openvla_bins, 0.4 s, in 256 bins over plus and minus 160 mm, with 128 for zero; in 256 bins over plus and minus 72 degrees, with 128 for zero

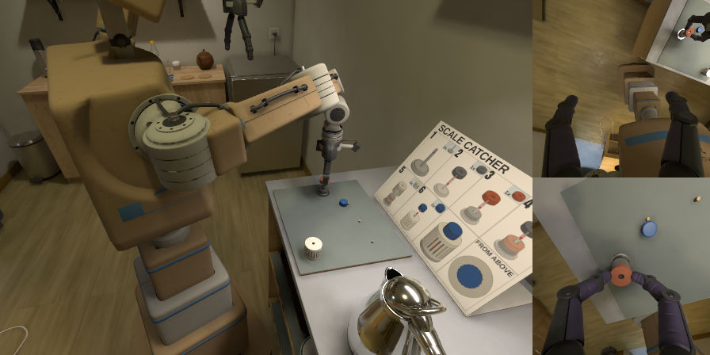R 193 2 919, 1 80 59, -21 58 -79, 27, tips 0 -22 145, 0 21 146. L -87 -391 867, 0 80 60, 54 50 -68, 126, tips 0 75 146, 0 -74 147. Base. Camera 623, 0 -80 -60

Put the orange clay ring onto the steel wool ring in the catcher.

128 143 140 128 128 128 25 128 128 128 128 128 128 128 128 128 128 128 128 255 128 128 128 128 128 128 128 128 128
